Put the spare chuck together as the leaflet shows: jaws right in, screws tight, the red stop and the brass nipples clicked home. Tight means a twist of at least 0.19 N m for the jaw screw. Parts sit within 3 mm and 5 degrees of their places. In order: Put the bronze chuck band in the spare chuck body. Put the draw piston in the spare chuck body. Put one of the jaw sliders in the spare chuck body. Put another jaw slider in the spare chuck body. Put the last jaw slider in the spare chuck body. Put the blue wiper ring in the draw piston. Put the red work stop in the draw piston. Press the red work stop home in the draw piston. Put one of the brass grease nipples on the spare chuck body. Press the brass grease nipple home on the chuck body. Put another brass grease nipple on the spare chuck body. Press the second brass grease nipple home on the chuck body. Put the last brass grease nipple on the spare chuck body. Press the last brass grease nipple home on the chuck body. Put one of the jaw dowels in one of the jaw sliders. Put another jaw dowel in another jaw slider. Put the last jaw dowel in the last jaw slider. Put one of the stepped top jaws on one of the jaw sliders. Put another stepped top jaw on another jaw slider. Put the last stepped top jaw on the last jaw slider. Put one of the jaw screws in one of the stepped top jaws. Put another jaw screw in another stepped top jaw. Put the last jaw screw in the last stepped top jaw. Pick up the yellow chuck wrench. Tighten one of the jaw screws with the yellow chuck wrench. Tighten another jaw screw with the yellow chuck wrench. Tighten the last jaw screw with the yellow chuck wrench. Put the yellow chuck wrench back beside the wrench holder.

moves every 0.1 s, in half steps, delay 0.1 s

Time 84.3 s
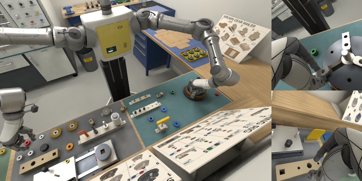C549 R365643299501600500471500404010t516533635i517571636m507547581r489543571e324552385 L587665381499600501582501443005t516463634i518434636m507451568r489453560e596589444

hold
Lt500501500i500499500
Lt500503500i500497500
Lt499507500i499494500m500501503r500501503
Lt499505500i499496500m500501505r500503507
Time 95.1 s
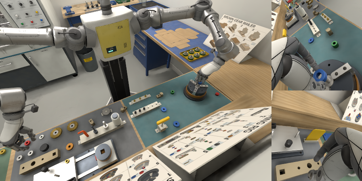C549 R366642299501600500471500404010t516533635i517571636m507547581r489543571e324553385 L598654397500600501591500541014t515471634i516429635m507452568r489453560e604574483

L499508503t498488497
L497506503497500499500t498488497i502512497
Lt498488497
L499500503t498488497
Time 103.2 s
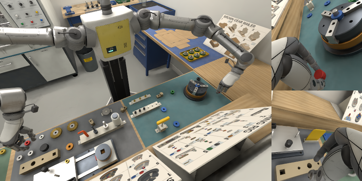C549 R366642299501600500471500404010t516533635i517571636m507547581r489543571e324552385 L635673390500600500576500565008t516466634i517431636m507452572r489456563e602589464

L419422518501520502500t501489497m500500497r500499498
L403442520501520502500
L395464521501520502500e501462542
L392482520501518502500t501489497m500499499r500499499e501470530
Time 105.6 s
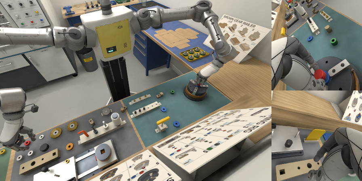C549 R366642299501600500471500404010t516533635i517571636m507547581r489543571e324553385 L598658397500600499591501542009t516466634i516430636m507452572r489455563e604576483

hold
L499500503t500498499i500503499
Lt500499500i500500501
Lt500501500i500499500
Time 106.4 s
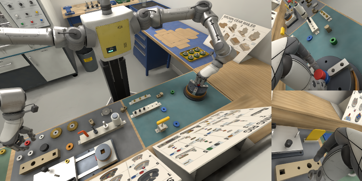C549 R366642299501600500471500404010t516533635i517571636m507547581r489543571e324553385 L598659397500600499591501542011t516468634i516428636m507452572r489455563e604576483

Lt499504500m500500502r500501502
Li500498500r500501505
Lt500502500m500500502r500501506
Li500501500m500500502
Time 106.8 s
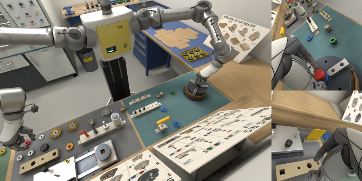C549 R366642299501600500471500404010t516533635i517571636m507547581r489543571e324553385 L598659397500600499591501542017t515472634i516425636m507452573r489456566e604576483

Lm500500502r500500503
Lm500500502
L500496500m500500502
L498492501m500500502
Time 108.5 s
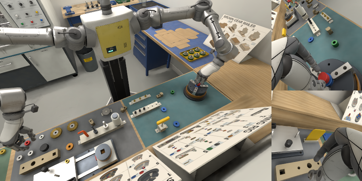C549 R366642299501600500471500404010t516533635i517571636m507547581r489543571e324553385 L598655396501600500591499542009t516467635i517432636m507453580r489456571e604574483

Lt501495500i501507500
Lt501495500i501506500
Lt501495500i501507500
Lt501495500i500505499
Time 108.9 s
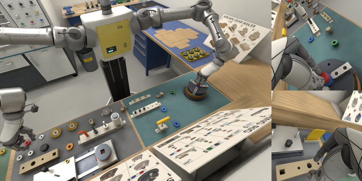C549 R366642299501600500471500404010t516533635i517571636m507547581r489543571e324553385 L598655396501600500591499542000t517461635i518439636m507453580r489456571e604574483

L499502503t501495500
L499508503t500496499i500505499m500500499
L499516503t501495498i501506498m500500497r500500498
L499526503t501492497i502509497m500500496r500500497
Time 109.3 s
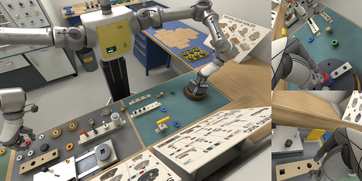C549 R366642299501600500471500404010t516533635i517571636m507547581r489543571e324552385 L598656396501600500591499542000t517457635i518444636m507453580r489456571e604574483

L501532502t501492497r500500497e501510485
L501538504t501491497i501507498m500500497r500500497
L501540504t501491497m500500497r500500497
hold
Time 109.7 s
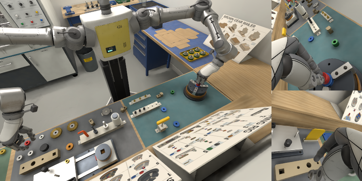C549 R365643299501600500471500404010t516533635i517571636m507547581r489543571e324553385 L597656396501600500591499542000t517459635i518446635m507453576r489456567e604574481

L502534506t501491498m500500498r500499498
L502522506
L501510504
L500500504
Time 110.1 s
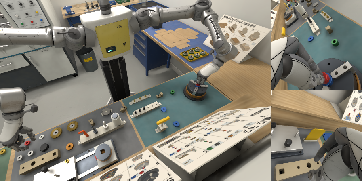C549 R365643299501600500471500404010t516533635i517571636m507547581r489543571e324553384 L598656396502600500591498542000t517458635i518446635m507453573r489455565e604574481

L498494505499500503500t501494498i501504499r500500501
L498492505t499502499i499494501m500500503r500501503
Lt498512499i498481501m500500506r500501506
Lt498515499i498479500m500500506r500501506
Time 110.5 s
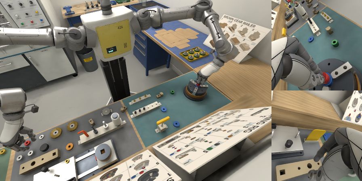C549 R366642299501600500471500404010t516533635i517571636m507547581r489543571e324553385 L598656396501600500591499542000t517459635i518445635m507453573r489456566e604574482

Lt498512500i499485499m500500504
Lr500500501
hold
hold
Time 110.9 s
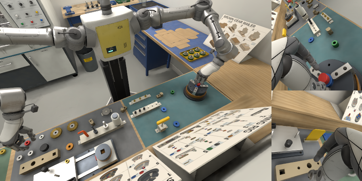C549 R366642299501600500471500404010t516533635i517571636m507547581r489543571e324553385 L598655396500600500591500542017t515473634i517426636m507453580r489457571e604574483

hold
hold
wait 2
L501508502
L501516502
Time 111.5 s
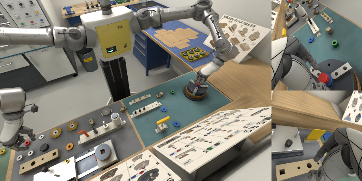C549 R366642299501600500471500404010t516533635i517571636m507547581r489543571e324553385 L598655396500600500591500542018t515474634i517425636m507453580r489457571e604574483

L501520504
L500518504
L499510503
L499504503
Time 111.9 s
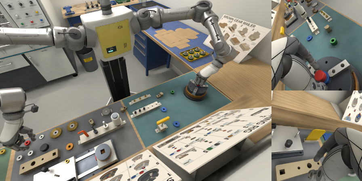C549 R366642299501600500471500404010t516533635i517571636m507547581r489543571e324553385 L598659397500600500591500542018t515474634i517425636m507453580r489457571e604576482

hold
Lt501498500i500503500
Lt501495500i500506500
Lt501495500i500506500
Lt501496500i500506500
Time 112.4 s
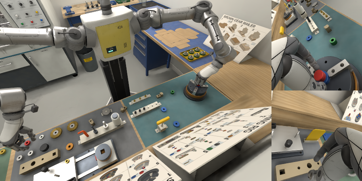C549 R366642299501600500471500404010t516533635i517571636m507547581r489543571e324553385 L598660397500600500591500542015t515472634i517428636m507453580r489457571e604576482

Lt500496500i500507499
Lt500500499i500503499
Lt500495499i501507498m500500499r500500498
Lm500500496r500500497
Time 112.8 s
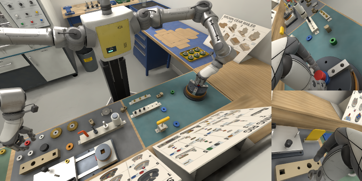C549 R366642299501600500471500404010t516533635i517571636m507547581r489543571e324553385 L598660396500600500591500542010t515469634i516432636m507453580r489457571e604576482

L501498502t500494499r500500497
L501496502m500500497r500500497
L501494502m500500497r500500497
L499494503m500500497r500500497
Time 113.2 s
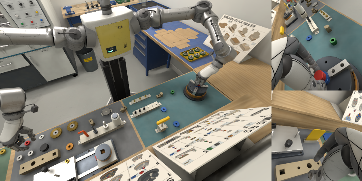C549 R366642299501600500471500404010t516533635i517571636m507547581r489543571e324553385 L598659396500600500591500542010t515469634i517432636m507453576r489456568e604576482

L499492503m500500497r500499498
hold
hold
hold
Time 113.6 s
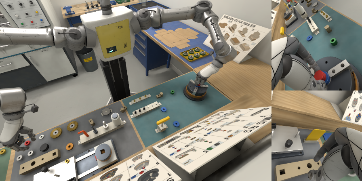C549 R366642299501600500471500404010t516533635i517571636m507547581r489543571e324553385 L598659396500600500591500542010t515469634i517432636m507452573r489456565e604576482

Lt500496499i501505499m500500499r500499499
Lt500499500i500502500m500500499r500500499
Lt500501500i500499500m500500501r500501500
Lm500500501r500501501
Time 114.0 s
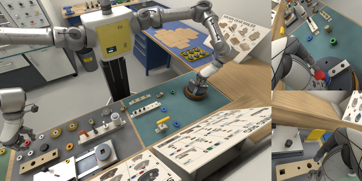C549 R366642299501600500471500404010t516533635i517571636m507547581r489543571e324553385 L598659396500600500591500542011t515469634i517432636m507452572r489455564e604576482

Lt500501500
Lt500501500i500499500
Lt499503500i499497500
Lt499506500i499492500m500500502r500500502
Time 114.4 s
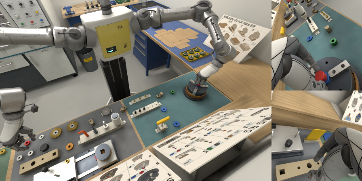C549 R366642299501600500471500404010t516533635i517571636m507547581r489543571e324553385 L598658396500600500591500542013t515470634i517431636m507452573r489456565e604575482

Lt499506500i500492500m500501504r500500504
Lt499503500m500502504r500500505
Lm500501504
Lm499499503r500500502
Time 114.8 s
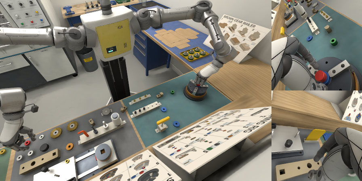C549 R366642299501600500471500404010t516533635i517571636m507547581r489543571e324553385 L598659396500600500591500542022t514476634i516422636m507454576r489456569e604575482

Li500501500
Lm500499502r500500501
Lm500500501
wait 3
L499496503
L499484503
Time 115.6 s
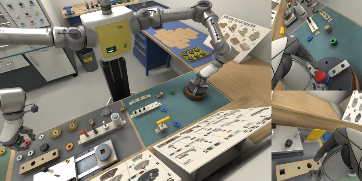C549 R366642299501600500471500404010t516533635i517571636m507547581r489543571e324553385 L598659396500600500591500542022t514476634i517422636m507453580r489456571e604575482

L501474502
L501468502
L499470503
L499480503
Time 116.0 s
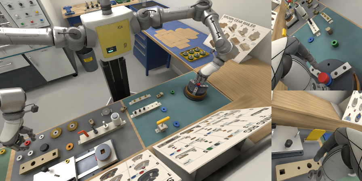C549 R366642299501600500471500404010t516533635i517571636m507547581r489543571e324553385 L598654396501600500591500542022t514476634i517422636m507453580r489456571e604574483

hold
hold
hold
Lt500501500i500498500
Lt499508501i499490501
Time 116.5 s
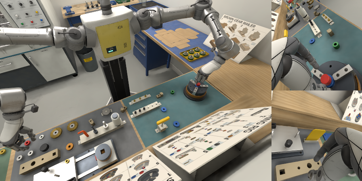C549 R366642299501600500471500404010t516533635i517571636m507547581r489543571e324553385 L598652396500600500591500542022t514476634i517422636m507453580r489456571e604573484

Lt497520501i499478501
Lt496528499i500472498
Lt496524498i500478497
hold
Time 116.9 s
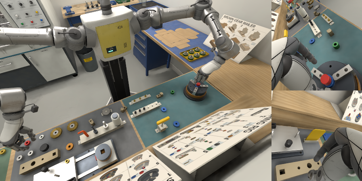C549 R366642299501600500471500404010t516533635i517571636m507547581r489543571e324553385 L598652396500600500591500542045t512491636i516405637m507453580r489456571e604573484

Lt499506499i500496499
hold
hold
L490492502500504500500t501494501i500503501
L474486499500510500500t501490501i500507501e499492487
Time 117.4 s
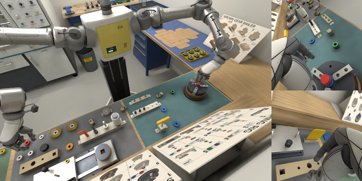C549 R366642299501600500471500404010t516533635i517571636m507547581r489543571e324553385 L598652396500600500591500542073t509510633i516388634m506453580r489456571e604573484

L444488498500518500500t502489501i500509501e499490485
L418492497500526500500t501490500i500510500e500496477
L396500497500532500500t502490498i500509500e500506472
L389504495500534500500t502491495i500510497e500508460
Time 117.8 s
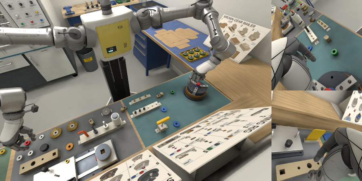C549 R366642299501600500471500404010t516533635i517571636m507547581r489543571e324553385 L590651396501600500594499533057t510499634i516397636m506453580r489456571e604571482

L385512495501534502500t502491492i500510493
L387514496501534502500t502491490i500510490
L387516496501536502500t502491493i500509491
L387516496498536501500t502491496i501509495e491518433
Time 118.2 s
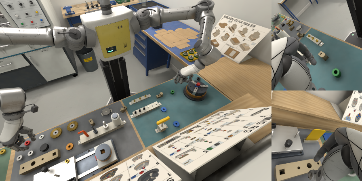C549 R365643299501600500471500404010t516533635i517571636m507547581r489543571e324553385 L564653394501600501600499507034t514484626i516414628m506453580r489456571e604574473

L385520497499534503500t501493499i501509498e487522421
L387522496501534502500i501510500e481526417
Re502504495 L389526495500536500500t500497500i500505500e477532410
L390528497500536500500t501497500i501504500e471536408
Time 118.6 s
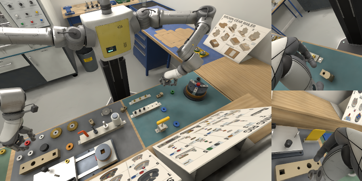C549 R365642299501600500471500404010t516533635i517571636m507547581r489543571e324553385 L541657393501600500598499481019t515475622i517426623m507453580r489456571e601578458

L391528495499534503500e465536408
L394538498499534503500t500496500i500502500e455542406
L403542498498532501500t500499500
L418546499498530501500t500497499i500504499m500500498r500500498
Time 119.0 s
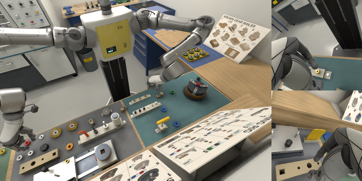C549 R365643299501600500471500404010t516533635i517571636m507547581r489543571e324553385 L518664392501600501590500457014t516472622i518429624m507453580r489456571e594585439

L446542499499522503500t500498500i500501500m500500501r500501500
L475530501500514500500t500498500i500502499m500499500
L493516503500506500500t500500501i500499500m500500501r500500501
Lt500499500
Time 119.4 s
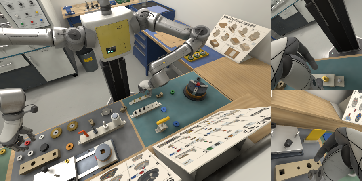C549 R365643299501600500471500404010t516533635i517571636m507547581r489543571e324553385 L506672391501600501582500443011t517469622i518431623m507453580r489457571e586593427

Lm500500501
hold
hold
hold
hold
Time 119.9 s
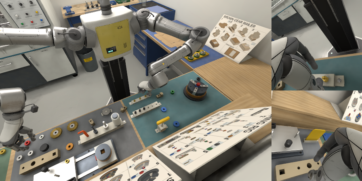C549 R365643299501600500471500404010t516533635i517571636m507547581r489543571e324553385 L506673391501600501582500442010t517468622i518430623m507453580r489456571e586594427

hold
L501508504
L501518504
L501530504
L501534504
L501532504
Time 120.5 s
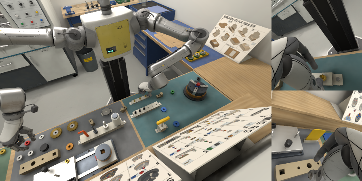C549 R365643299501600500471500404010t516533635i517571636m507547581r489543571e324553385 L506676391501600501582500442010t517468622i518430623m507453580r489456571e585596427

L501526504e494512496
hold
hold
L501500502
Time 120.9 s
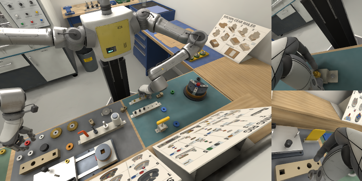C549 R365642299501600500471500404010t516533635i517571636m507547581r489543571e324552385 L506682391500600501582500442010t517468622i518430623m507453580r489456571e585599427

hold
Li500500501
hold
Lt500499501i500501501
L501502504t501496500i500504500
Lt501495500i500505500
Lt501495500
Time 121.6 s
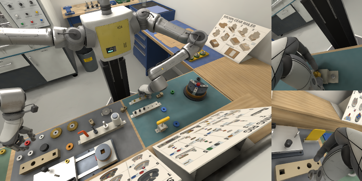C549 R365643299501600500471500404010t516533635i517571636m507547581r489543571e324552385 L506682391500600501582500442007t517466622i518431624m507453580r489456571e585599427

L503502501t500500501i500505500
Lt500499499i500502499
Lt500496498i501505498m500500498r500500498
Lt500495498m500500496r500500497
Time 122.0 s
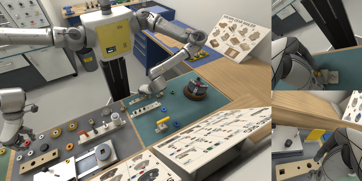C549 R365643299501600500471500404010t516533635i517571636m507547581r489543571e324553385 L506682391500600501582500442005t517464623i518433624m507453580r489456571e585599427

Lt500496499r500500497
Lt500496499m500500497r500500497
L501498504m500500497r500500497
L501490504t500497499m500500497r500500497
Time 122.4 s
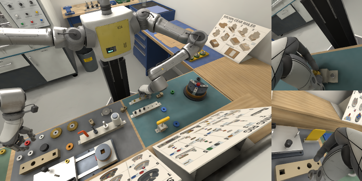C549 R365643299501600500471500404010t516533635i517571636m507547581r489543571e324553385 L506682391500600501582500442002t518462621i519435622m507453575r489456567e585599427

L501478502m500500497r500499497
L501464502t500498500i500502500m500500497
L503454503t500499500i500501500m500499499r500499499
L517448504i500502499r500500501
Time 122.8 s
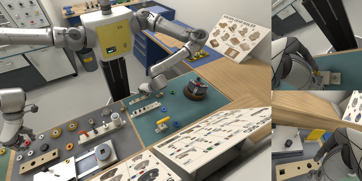C549 R365643299501600500471500404010t516533635i517571636m507547581r489543571e324552385 L506677391501600500582500442002t518462622i519435623m507453571r489455563e585596427

L535444508500498500500t500498500m500500502
L562446511500496500500e530456540
L585450515500496500500e539454558
L598456516500496500500t500497499i500503499e537458563
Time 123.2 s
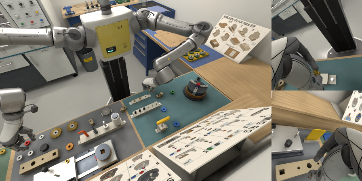C549 R365643299501600500471500404010t516533635i517571636m507547581r489543571e324552385 L515666392501600500583499444002t518462622i519435623m507453573r489455564e590589433

L601462517500496500500
L603468517502496499500t500496499i500504499m500499499r500499499
L605472518502496499500i501504499m500499498
L607476517502496499500t500496499m500499498r500499498e520476557
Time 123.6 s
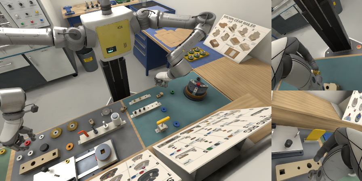C549 R365642299501600500471500404010t516533635i517571636m507547581r489543571e324553385 L536658395500600500584500446002t518462622i519435623m507452572r489455564e598581447

L607480517502496499500t500495498i501505498m500500498e516478552
L607482517502496499500t500495498e512484543
L607484517t500495499e509486541
L608488519501496497500e507486536
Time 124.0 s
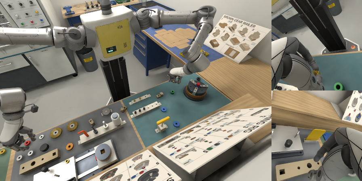C549 R365642299501600500471500404010t516533635i517571636m507547581r489543571e324552385 L557654399500600500586500449001t518461622i519436623m507452570r489454562e601577459

L608492519501496497500
L608494519499496498500
L609500516500496500500
L609506516
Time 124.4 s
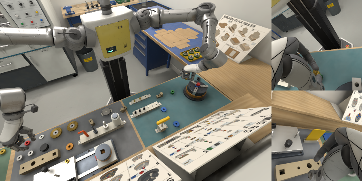C549 R365642299501600500471500404010t516533635i517571636m507547581r489543571e324552385 L579652402500600500587500451001t518461622i519436623m507452570r489454562e603575467

L605516518501496497500e501510497
L594528516e499512492
L576536514501496497500
L547536510
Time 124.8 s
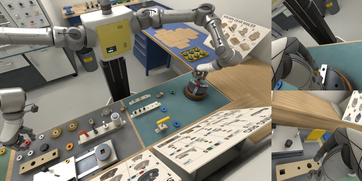C549 R366642299501600500471500404010t516533635i517571636m507547581r489543571e324552385 L600656405499600500588500453001t518461622i519436623m507452570r489454562e603576469

L524530506
L507518502
Lt500497498i500503499
Li500502500m500500502r500501501
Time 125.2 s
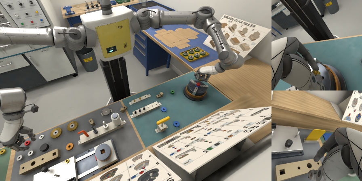C549 R366642299501600500471500404010t516533635i517571636m507547581r489543571e324552385 L604661406500600501589500454001t518461622i519436623m507452570r489454562e603580467

Lr500501502
Lm500500502
L501504502t500498500m500500502
L501510502503500501500
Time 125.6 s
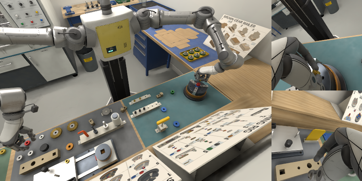C549 R366642299501600500471500404010t516533635i517571636m507547581r489543571e324552385 L604662405500600501589500454001t518461622i518435624m507452572r489455564e603580467

L501512502
L500510500503500501500t500497499i501504498r500500501
hold
L501502502
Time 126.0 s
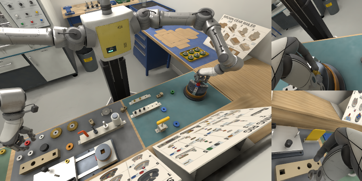C549 R366642299501600500471500404010t516533635i517571636m507547581r489543571e324552385 L604664405499600502589502454001t518461622i519435624m507452573r489455565e603582466

hold
hold
L499498503501500502500
L499502503501500504500
L499506503
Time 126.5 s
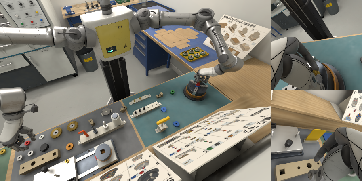C549 R366642299501600500471500404010t516533635i517571636m507547581r489543571e324552385 L605664405499600503589502454001t518461622i519435624m507452573r489455565e603582465

L501510502
hold
L499502503
hold
